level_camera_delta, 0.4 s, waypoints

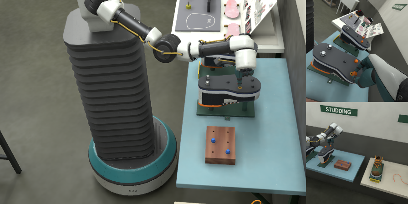R 265 1123 1228, 0 100 0, 21 0 98, 3, tips 15 35 124, 16 61 125, 6 45 63, -10 42 56, -22 42 51. Base. Camera 1338, -6 70 71, 100 8 0

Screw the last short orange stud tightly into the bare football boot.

R508505513500498500497t501510497i501490497r500500500l501499501 B500500500
